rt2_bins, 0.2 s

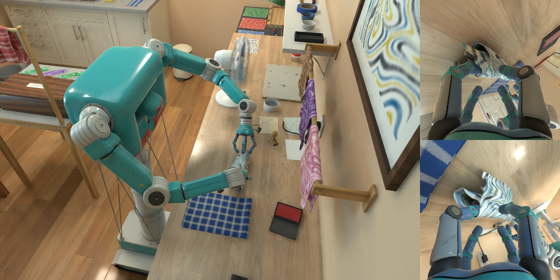R 515 -52 982, 4 66 -75, -4 75 66, 43, tips 0 -28 123, 29 0 123, 0 29 123, -29 0 123. L 512 109 983, 7 -65 -76, 100 2 7, 44, tips 0 28 123, 29 0 123, 0 -29 123, -28 0 123. Base. Camera 582 -909 2011, -16 71 -69, 98 22 -1

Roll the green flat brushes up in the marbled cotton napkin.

0 131 128 131 128 127 128 198 128 128 128 128 128 128 128 128 128 128 128 128 131 128 131 127 126 129 167 128 128 128 128 128 128 128 128 128 128 128 128 128 128 128
